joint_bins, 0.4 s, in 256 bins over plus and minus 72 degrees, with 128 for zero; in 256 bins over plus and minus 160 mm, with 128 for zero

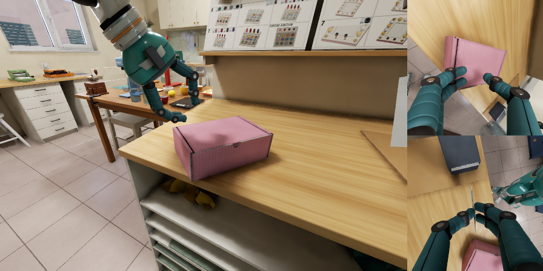R joints 104 94 -94 107 -66 97 82, 340 -395 1042, -29 -3 -96, -62 77 16, 0, tips 0 -8 145, 12 6 146, -12 6 145. L joints 111 40 -107 90 -64 28 -9, 521 -57 967, 20 -53 -82, 30 -77 57, 29, tips 0 24 146, 12 -23 147, -12 -23 147. Torso joints 484. Base. Head -13 28. Camera 197 -21 1068, 86 -20 -47, -23 -97 0

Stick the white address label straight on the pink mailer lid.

123 116 131 108 142 119 61 0 128 128 128 128 128 128 128 128 128 128 128 128 128 128 128 128 59 128 128 128 128 128 128 128 128 128 128 128 128 128 128 128
